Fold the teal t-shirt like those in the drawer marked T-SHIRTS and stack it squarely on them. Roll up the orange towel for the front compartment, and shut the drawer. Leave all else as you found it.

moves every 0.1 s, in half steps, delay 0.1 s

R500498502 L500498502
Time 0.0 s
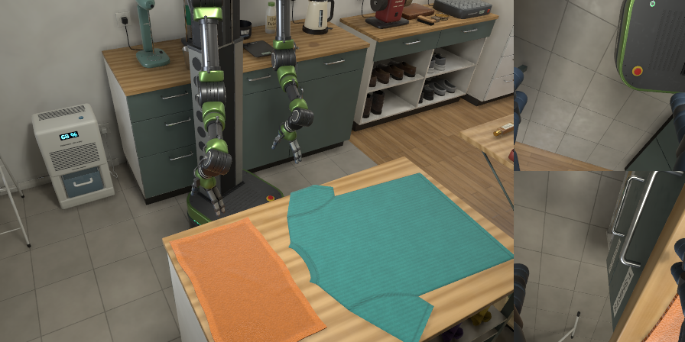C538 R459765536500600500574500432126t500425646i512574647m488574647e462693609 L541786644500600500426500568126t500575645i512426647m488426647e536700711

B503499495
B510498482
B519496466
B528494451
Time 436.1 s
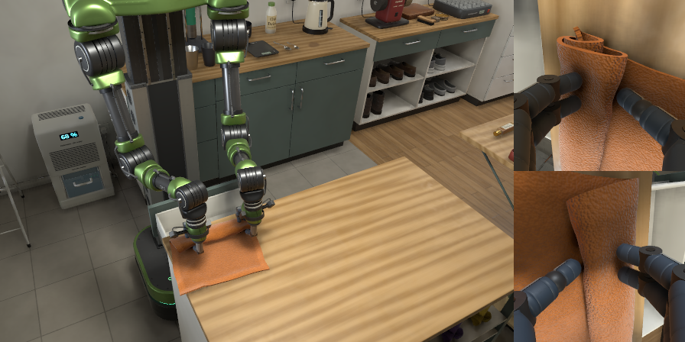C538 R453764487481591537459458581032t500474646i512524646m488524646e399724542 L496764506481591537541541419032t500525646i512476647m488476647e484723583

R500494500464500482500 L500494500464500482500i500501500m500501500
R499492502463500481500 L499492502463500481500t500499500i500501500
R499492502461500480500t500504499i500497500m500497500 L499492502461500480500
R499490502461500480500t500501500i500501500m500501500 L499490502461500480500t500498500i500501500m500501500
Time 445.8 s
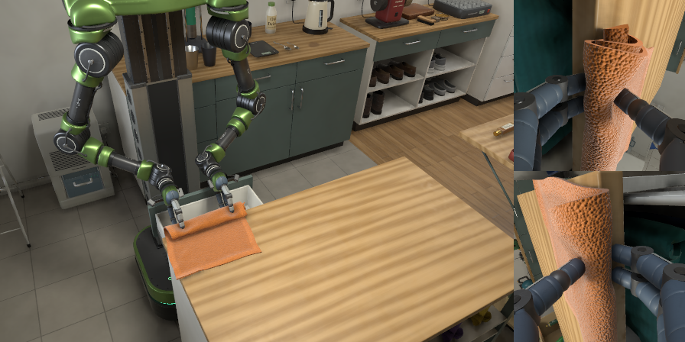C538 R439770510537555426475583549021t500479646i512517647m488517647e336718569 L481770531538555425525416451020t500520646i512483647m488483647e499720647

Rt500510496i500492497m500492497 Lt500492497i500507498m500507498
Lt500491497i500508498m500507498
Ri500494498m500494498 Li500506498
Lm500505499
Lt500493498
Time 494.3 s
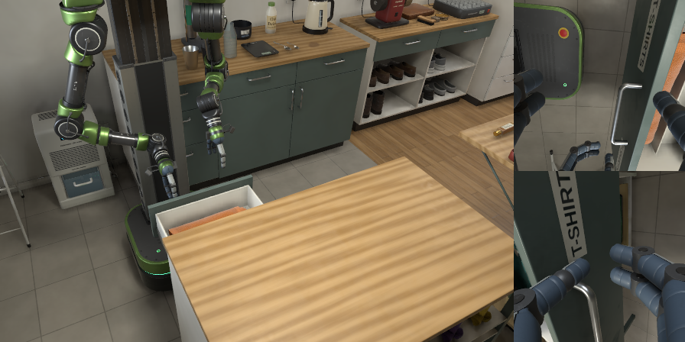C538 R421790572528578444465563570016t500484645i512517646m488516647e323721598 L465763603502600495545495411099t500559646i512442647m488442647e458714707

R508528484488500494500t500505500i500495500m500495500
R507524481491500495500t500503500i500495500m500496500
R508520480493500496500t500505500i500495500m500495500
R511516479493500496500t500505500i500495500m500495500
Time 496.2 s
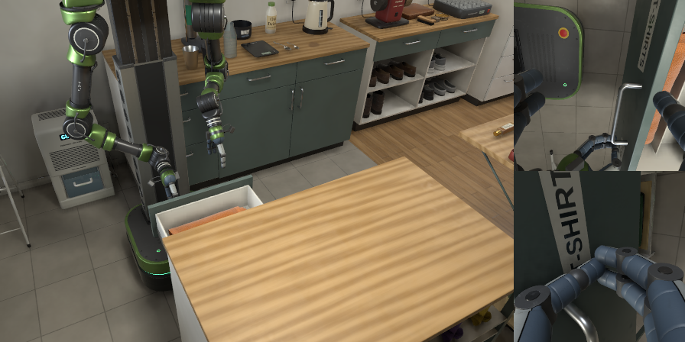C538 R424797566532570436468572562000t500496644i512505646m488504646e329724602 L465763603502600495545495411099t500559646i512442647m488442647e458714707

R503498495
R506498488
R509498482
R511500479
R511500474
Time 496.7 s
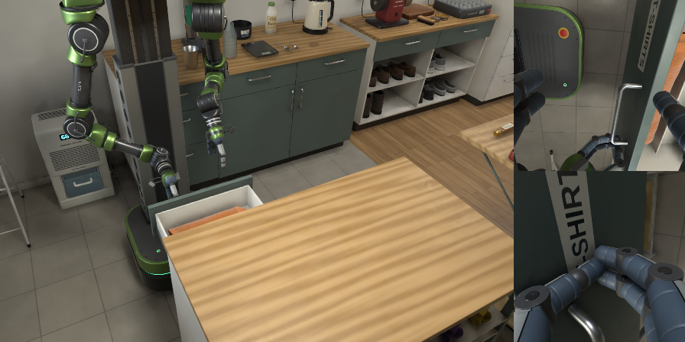C538 R425797564532570436468572562000t500497643i512505646m488504646e329724603 L465763603502600495545495411099t500559646i512442647m488442647e458714707

R515500470t500502499i500496498m500496498
R517502462t500511493i500486493m500486493
R520504456t500520485i500477487m500477487
R522504453t500519486
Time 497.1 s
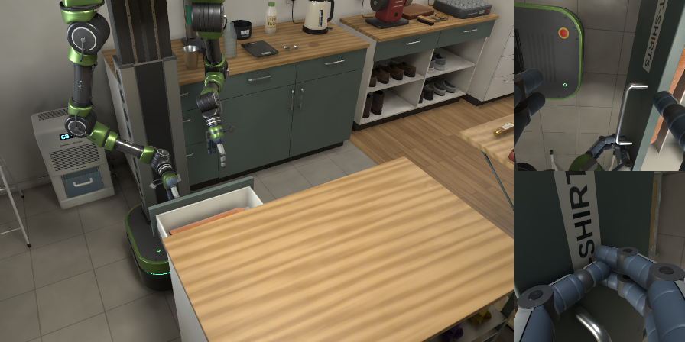C538 R427797560533569436468572562000t500502641i512505645m488505646e331724606 L465763604502600495545495411099t500559646i512442647m488442647e458714708

R526502450t500515490i500483491m500481490
R527500447t500510495i500487494m500485493
R527500442t500507497i500489496m500488495
R529500439t500504499i500492498m500491497
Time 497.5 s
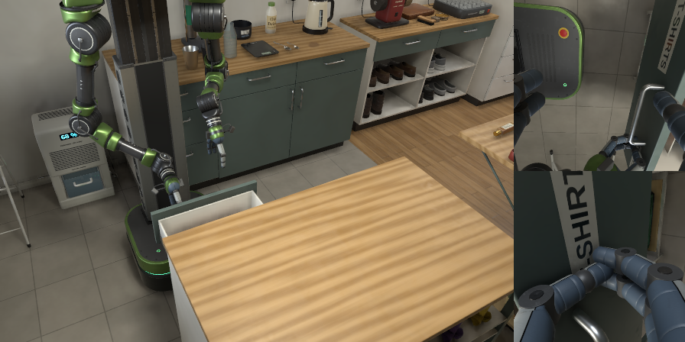C538 R431797553533570436468572562000t500503640i512503644m488504645e334725609 L465763604502600495545495411099t500559646i512442647m488442647e458714707

R531500435t500501501i500495499m500493498
R533502431t500497502i500498500m500496499
R535502428t500497502i500498499m500497499
R536502426i500498499
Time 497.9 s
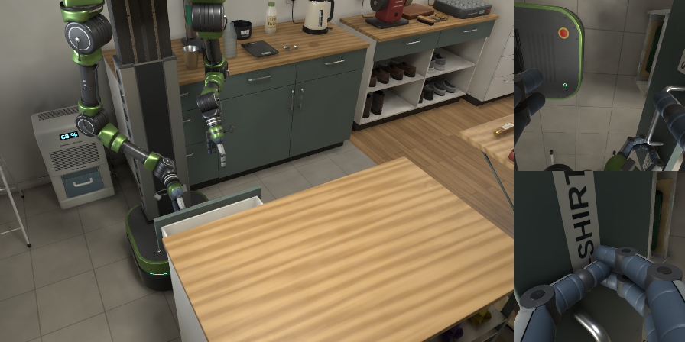C538 R435797544533570436468572562000t500502641i512505646m488505646e340727612 L465763604502600495545495411099t500559646i512442647m488442647e458714707

R536502426
R535502428
R534502430
R533502431
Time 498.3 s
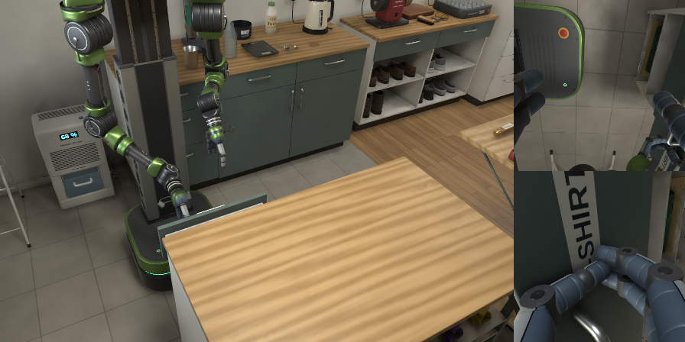C538 R441797533533570436468572562000t500502641i512505646m488505646e348728611 L465763604502600495545495411099t500559646i512442647m488442647e458714707

R531502435
R529502439
R527502442
R526502446
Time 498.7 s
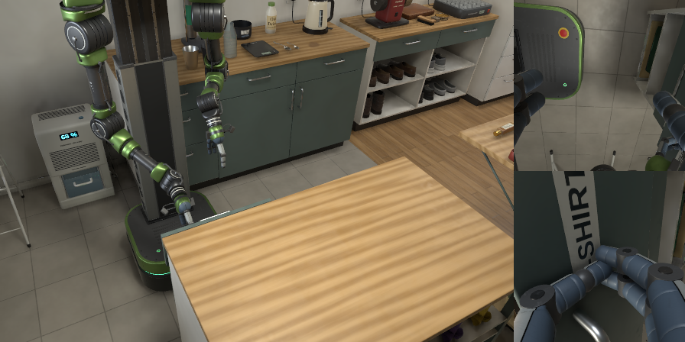C538 R445797524533569436468572562000t500502641i512505646m488505646e355728608 L465763604502600495545495411099t500559646i512442647m488442647e458714707

R524502449
R522502453
R519502458
R516502463
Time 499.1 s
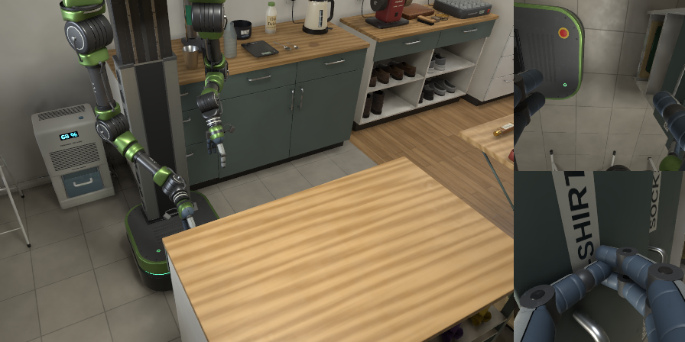C538 R449797517533569436468572562000t500502641i512505646m488505646e361728605 L465763604502600495545495411099t500559646i512442647m488442647e458714707

R514502469
R512502472
R510502476
R508502480
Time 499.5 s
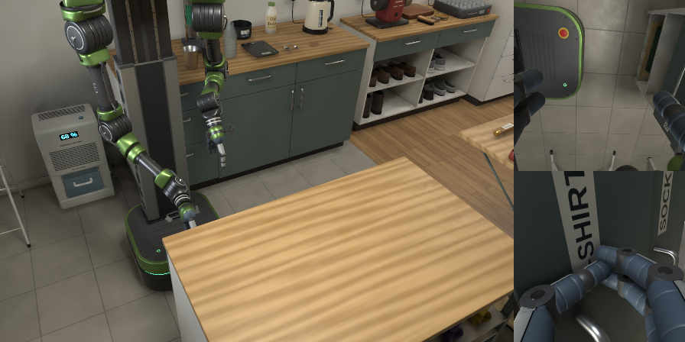C538 R451797514533569436468572562000t500502641i512505646m488505646e364728602 L465763604502600495545495411099t500559646i512442647m488442647e458714707

R506502483
hold
hold
hold
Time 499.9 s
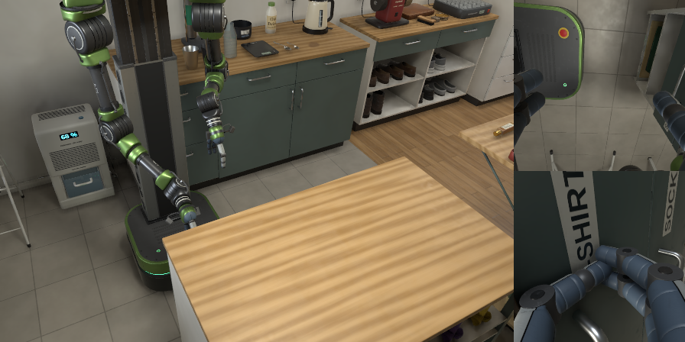C538 R451797512533569436468572562000t500502641i512505646m488505646e366728601 L465763603502600495545495411099t500559646i512442647m488442647e458714707

R505500491
R506500488
R507500486
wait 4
R497500505
R488500523
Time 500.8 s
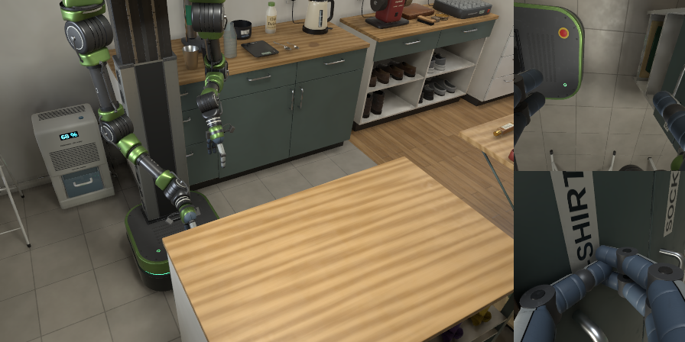C538 R451797512533569436468572562000t500502641i512505646m488505646e366728601 L465763604502600495545495411099t500559646i512442647m488442647e458714707

R480500539
R474500552
R471498552502500501500t500495502i500500499m500499499
R472494551504500502500t500492503i500502500m500502500
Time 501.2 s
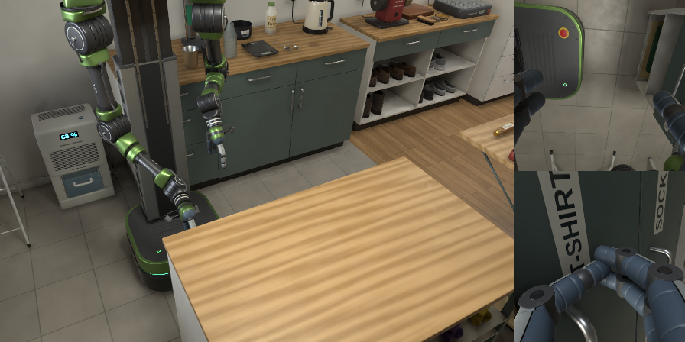C538 R449797517532570436468572562000t500501642i512505646m488505646e362728604 L465763603502600495545495411099t500559646i512442647m488442647e458714707

R472492546505500503500t500484504i500510501m500510501
R474490543507500504500t500489504i500505501m500505501
R473488540507500504500t500484502i500511500m500512500
R471486539507500504500t500495500i500503500m500503500
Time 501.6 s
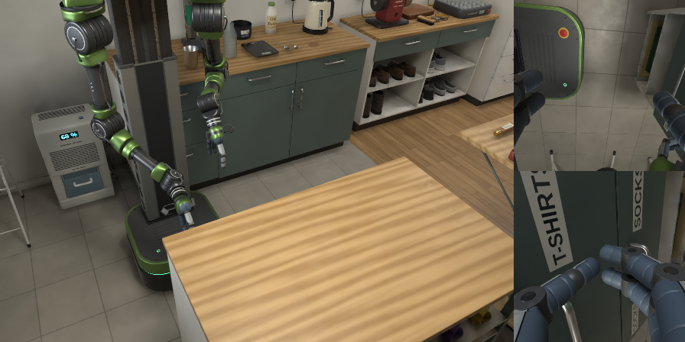C538 R444796525531572438468570564003t500490645i512511646m488510647e355728608 L465763603502600495545495411099t500559646i512442647m488442647e458714707

R471484539507500504500t500489500i500510500m500510500
R472482537505500503500t500497500i500504500m500503500
R473482536505500503500t500490500i500510500m500510500
R472482537507500504500t500497500i500504500m500504500
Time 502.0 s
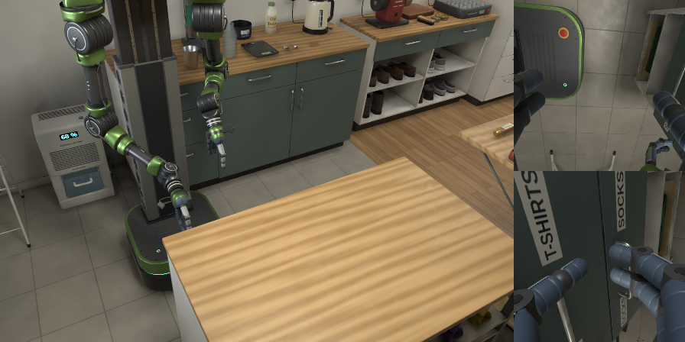C538 R440794531530575441466566567021t500480646i512518646m488518647e347728612 L465763603502600495545495411099t500559646i512442647m488442647e458714707

R475480536509500505500t500490500i500511500m500511500
R475480536511500505500t500497500i500504500m500504500
R475480536511500505500t500490500i500510500m500511500
R475478536512500506500t500497500i500503500m500503500
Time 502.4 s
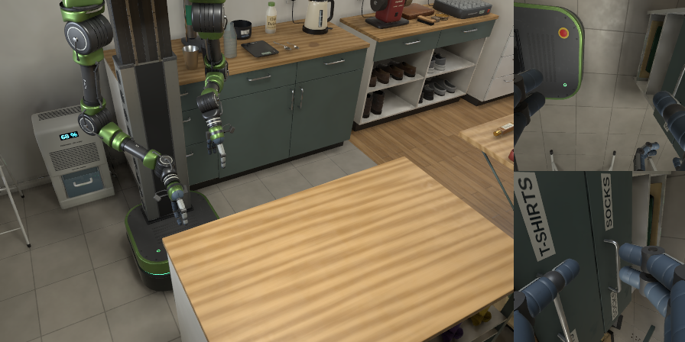C538 R435791537528578444465562570037t500472646i512527646m488526647e341727614 L465763603502600495545495411099t500559646i512442647m488442647e458714707

R475478536512500506500t500490500i500510500m500510500
R475476536512500506500t500497500i500503500m500503500
R476476535512500506500t500489500i500511500m500511500
R476474535512500506500t500497500i500503500m500503500
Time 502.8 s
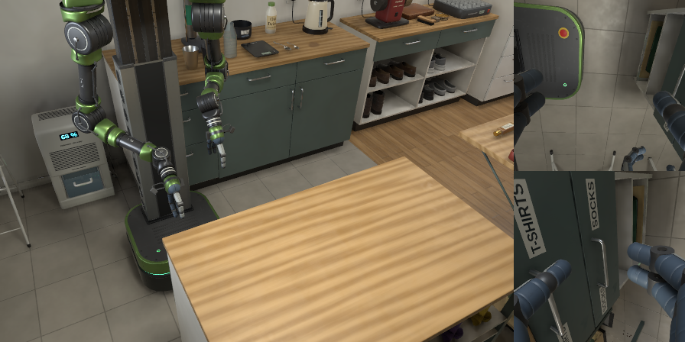C538 R431787544525583450463556574052t500465646i512534647m488534647e335725616 L465763603502600495545495411099t500559646i512442647m488442647e458714707

R476472535512500506500t500490500i500511500m500510500
R476472535512500506500t500497500i500503500m500503500
R475470532512500506500t500489500i500511500m500511500
R475470532512500506500t500496500i500504500m500504500
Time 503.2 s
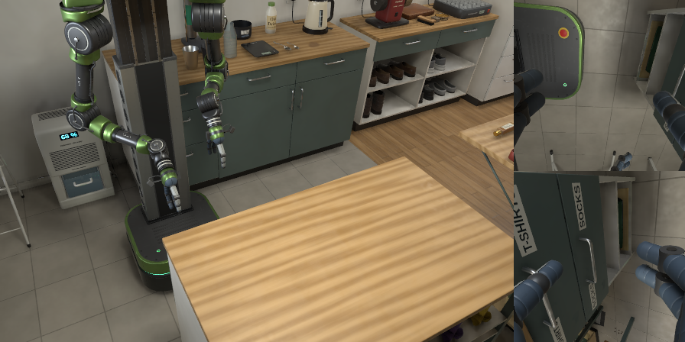C538 R427783549522587456461549578068t500457646i512542647m488542647e329723617 L465763603502600495545495411099t500559646i512442647m488442647e458714707

R475468532512500506500t500489500i500511500m500511500
R477470531511500505500t500489500i500512500m500512500
R485478521509500505500i500510500
R492488512m500506499
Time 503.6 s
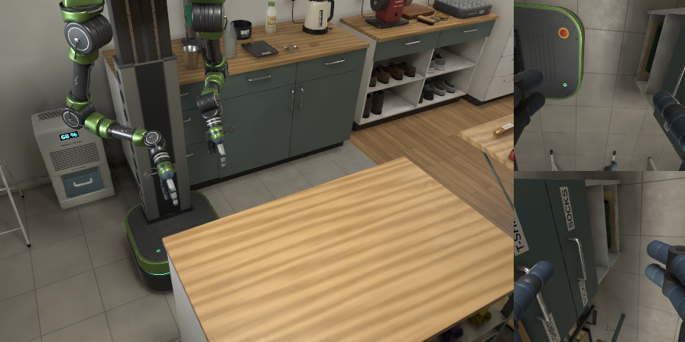C538 R423778555519591462459543581089t500446646i512552647m488552647e324721618 L465763603502600495545495411099t500559646i512442647m488442647e458714707

hold
hold
hold
hold
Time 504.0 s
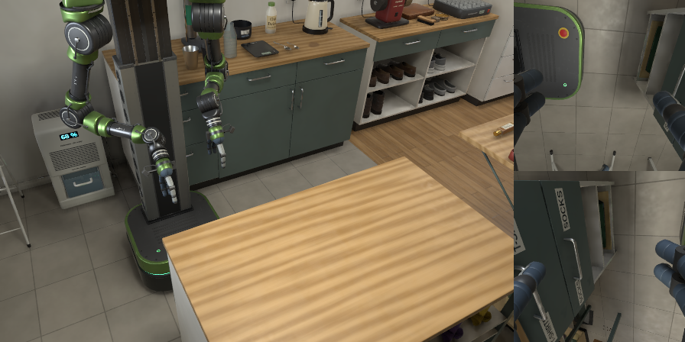C538 R422776556518592464459540582099t500441646i512557647m488558647e323721618 L465763603502600495545495411099t500559646i512442647m488442647e458714707

hold
hold
hold
hold
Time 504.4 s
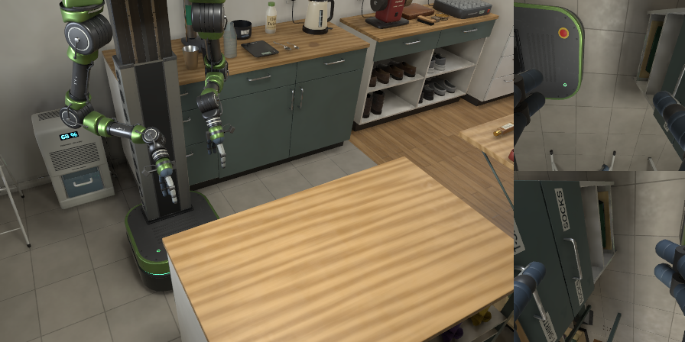C538 R422776556518592464459540582099t500441646i512557647m488558647e323721618 L465763603502600495545495411099t500559646i512442647m488442647e458714707

hold
hold
hold
hold
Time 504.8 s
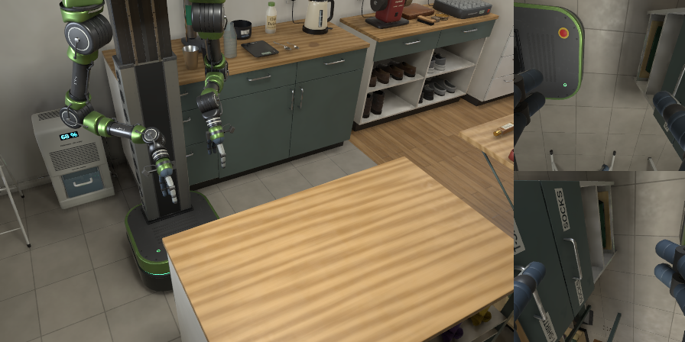C538 R422776556518592464459540582099t500441646i512557647m488558647e323721618 L465763603502600495545495411099t500559646i512442647m488442647e458714707

done
